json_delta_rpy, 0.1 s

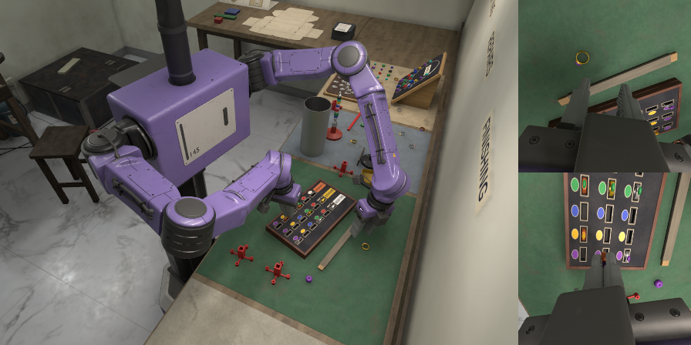R 346 89 107, 13 18 -97, 96 22 17, 5. L 542 186 85, -11 -14 -98, -50 -84 18, 38. Base. Camera 709 -465 930, -47 54 -70, 76 65 -1

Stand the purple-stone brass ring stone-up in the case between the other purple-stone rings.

{"right": {"position": {"x": -6.0, "y": -2.5, "z": -3.0}, "rotation": {"roll": -2.1, "pitch": 1.9, "yaw": -3.5}, "grip": 0.00}, "left": {"position": {"x": 7.1, "y": 1.0, "z": -2.7}, "rotation": {"roll": 1.9, "pitch": -1.1, "yaw": -6.7}}}
